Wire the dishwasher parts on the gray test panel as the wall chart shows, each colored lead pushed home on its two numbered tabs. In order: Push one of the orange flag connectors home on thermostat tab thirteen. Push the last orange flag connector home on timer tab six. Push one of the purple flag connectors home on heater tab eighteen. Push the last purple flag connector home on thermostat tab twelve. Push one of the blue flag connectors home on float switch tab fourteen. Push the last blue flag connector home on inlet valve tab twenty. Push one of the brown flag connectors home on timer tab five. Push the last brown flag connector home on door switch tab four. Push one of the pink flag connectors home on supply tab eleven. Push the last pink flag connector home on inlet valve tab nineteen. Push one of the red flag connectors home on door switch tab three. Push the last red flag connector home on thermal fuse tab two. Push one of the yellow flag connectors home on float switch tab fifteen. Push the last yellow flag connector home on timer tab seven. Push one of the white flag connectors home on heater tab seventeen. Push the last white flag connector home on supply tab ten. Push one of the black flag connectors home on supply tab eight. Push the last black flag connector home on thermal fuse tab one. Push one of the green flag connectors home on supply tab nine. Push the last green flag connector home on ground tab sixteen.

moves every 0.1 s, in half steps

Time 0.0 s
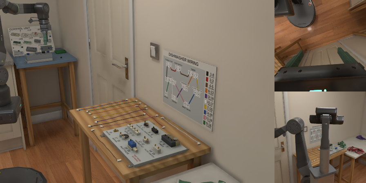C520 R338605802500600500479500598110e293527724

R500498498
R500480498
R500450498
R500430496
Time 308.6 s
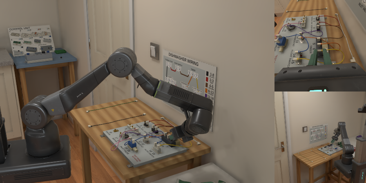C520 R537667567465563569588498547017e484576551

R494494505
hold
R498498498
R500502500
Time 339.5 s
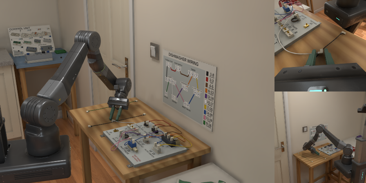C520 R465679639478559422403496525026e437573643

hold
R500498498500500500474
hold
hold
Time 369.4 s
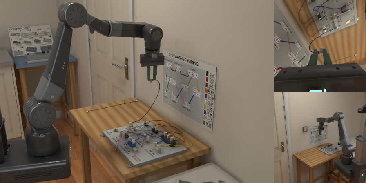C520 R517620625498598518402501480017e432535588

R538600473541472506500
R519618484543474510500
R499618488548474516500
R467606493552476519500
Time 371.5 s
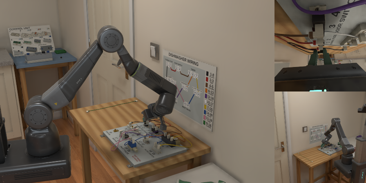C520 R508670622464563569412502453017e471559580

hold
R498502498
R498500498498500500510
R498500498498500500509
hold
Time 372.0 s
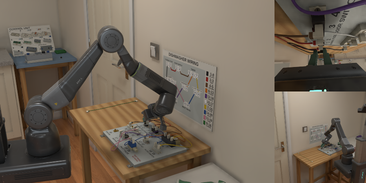C520 R508670622464563569412502453024e471559580

hold
R498498500496500496500
R498494502481500488500
R496488502462500479500
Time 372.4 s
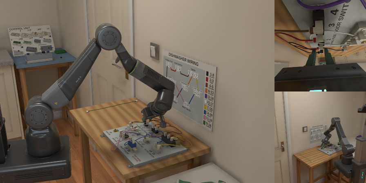C520 R508669622468572562412502452026e468557582

R494484503450500474500
R498486502443502471500
R505494506437502469500
R511498511435502468500
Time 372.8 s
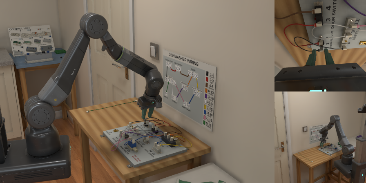C520 R509668622487596525412500453026e453547591

R513500511445500471500
R511500509460500477500
R504506504477502488500
R500510500
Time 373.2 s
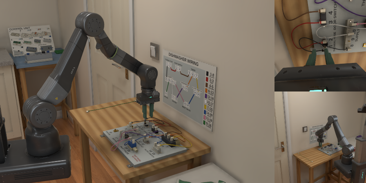C520 R511668624500600501412500453026e447546601

R498512496
R498514496
R498520498
R498522498
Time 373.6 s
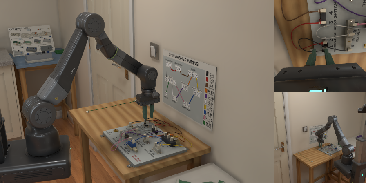C520 R511669624500600500412500453026e448547601

hold
hold
R496492498
R488472503498500498500
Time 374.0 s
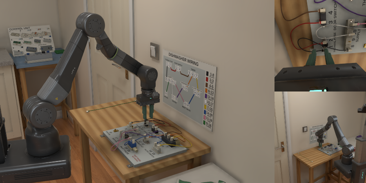C520 R511669624500600500412500453026e448547601

R460464522492498495500
R429472542487498493500
R407486556483500489500
R395494564479500488500
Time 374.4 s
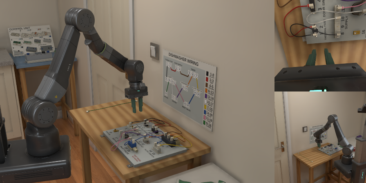C520 R498664632505599491412500453026e436542605

R390496568477500488500
R389498566479500490500
R389498566479500490500
R389500566479500490500
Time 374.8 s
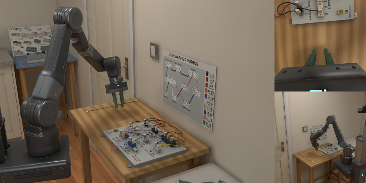C520 R471663649515595472412500452026e421542615

R389502566479500490500
R389504566479500490500
R389508566479500488500
R391510566479500490500
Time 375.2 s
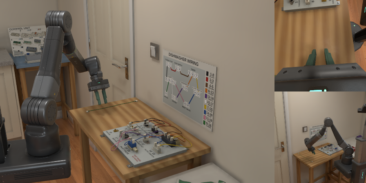C520 R446665664524587458412501452026e407547629

R391514566479500490500
R397520561479500490500
R414528550481500492500
R437534534486500495500
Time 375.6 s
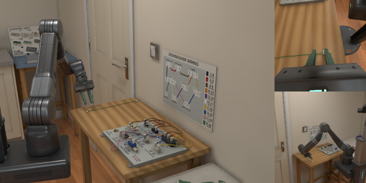C520 R426670677531578445413501452026e394558643

R469536511
R493532495498502500500
R503520492
hold
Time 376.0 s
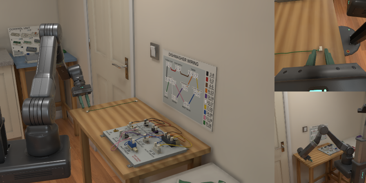C520 R424675677531576443412500452026e391564648

R502500498
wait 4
R502500498
hold
hold
hold
R505506493502498500500
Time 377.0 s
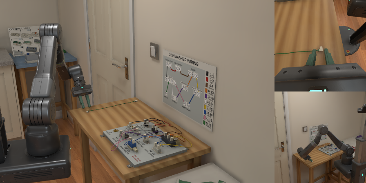C520 R424676677531577444412500452026e392564648

R509512489
R507514487500498500500
R505512490
R503508492
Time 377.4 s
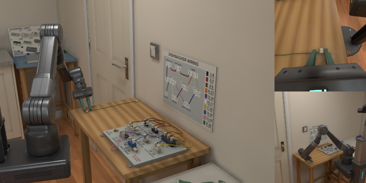C520 R425679674532577444413500451026e392564648

R503504494
hold
hold
R500500500500500500474
hold
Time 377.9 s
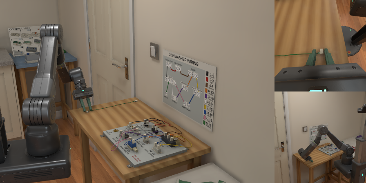C520 R426679674531577444413500451026e392564649

hold
hold
hold
hold
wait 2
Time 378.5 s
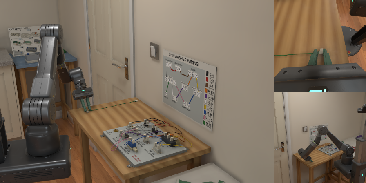C520 R426679674531577444413500451017e392565649

R504474500
R512448503502500502500
R523426508510496505500
R535410511519494510500
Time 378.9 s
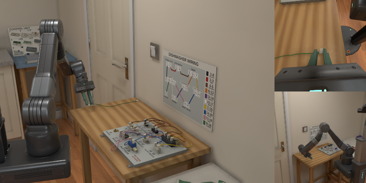C520 R429667676530580449414500449017e394558643

R550396516532490519500
R562390519542486526500
R568386520547484530500
R566386520547482532500
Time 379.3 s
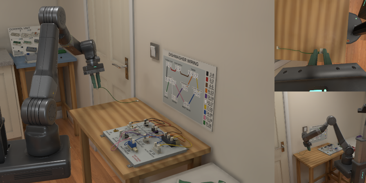C520 R443643680515597479420500441017e402541621

R566386522545482534500
R566386520543484536500
R568386514544484538500
R564388500544480540500
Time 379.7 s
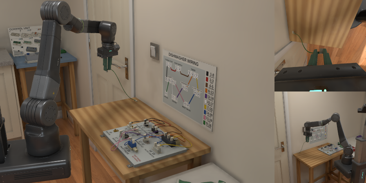C520 R457619684488599512428500431017e411534606

R551398467542478542500
R538412430538476543500
R515444396529478534500
R493474378518480524500
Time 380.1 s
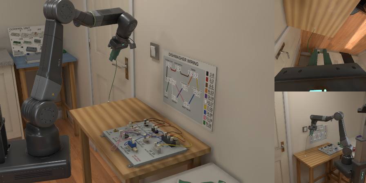C520 R464604671461587531439501421017e417531593

R479494379512484517500
R480502391507486511500
R482504413503490510500
R486504435501492508500
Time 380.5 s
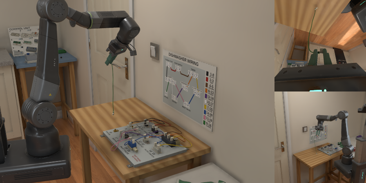C520 R460603646448579533447501415017e414528582

R493504464
R497502488
hold
R498500498
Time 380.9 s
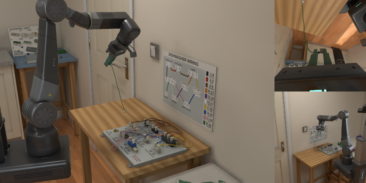C520 R460603644447579532449500414017e413528581

hold
hold
hold
R498500498
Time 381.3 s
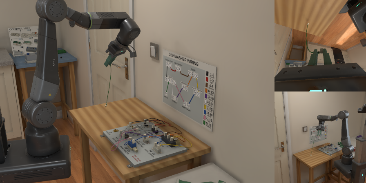C520 R460603644447579532449500414017e413528581

hold
hold
hold
hold
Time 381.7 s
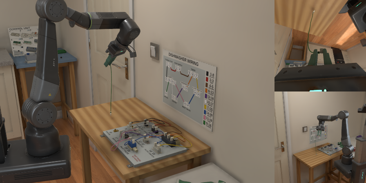C520 R460603644447579531449500414017e413528581

hold
hold
hold
hold
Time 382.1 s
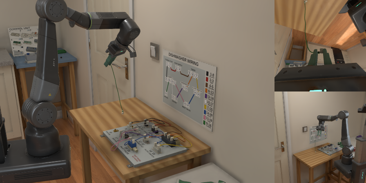C520 R460603644447579531449500414017e413528581

hold
hold
hold
hold
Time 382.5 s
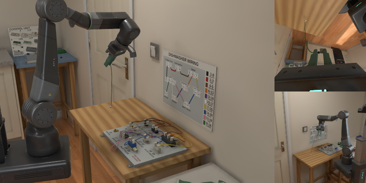C520 R460603644447579531449500414017e413528581

hold
hold
hold
hold
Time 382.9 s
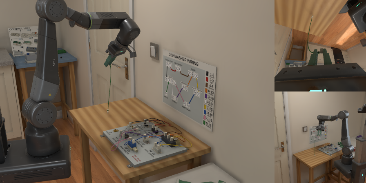C520 R460603644447579531449500414017e413528581

hold
hold
hold
hold
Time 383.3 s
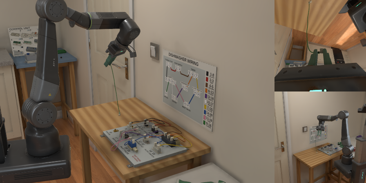C520 R460603644447579531449500414017e413528581

hold
hold
hold
hold
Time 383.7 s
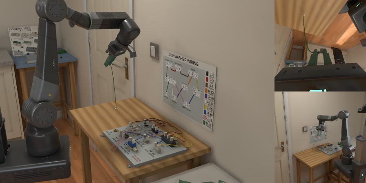C520 R460603644447579531449500414017e413528581

hold
R500522498
R506544497
R536552495502502502500
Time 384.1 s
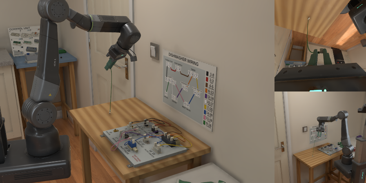C520 R461609643447579532449500414017e415528582

R565552488502506502500
R591556484502508502500
R603558479502510502500
R602562471502516504500
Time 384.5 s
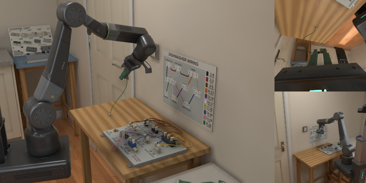C520 R478620641447577536444500417017e431534588

R597568463505522506500
R588572452507528507500
R575578441509532507500
R548582429511536507500
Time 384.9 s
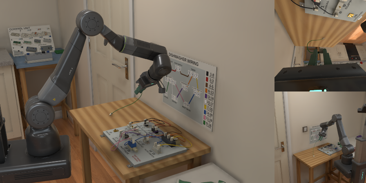C520 R500639629452571552427500432017e449543586

R521584420511536507500
R484580415509532507500
R459574419507524505500
R456566438504518502500
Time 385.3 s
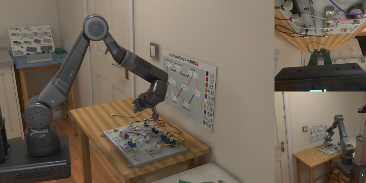C520 R496656611462565566414500450017e456546576

R466562459502512502500
R482554480
R493540493
R498520500500500498500
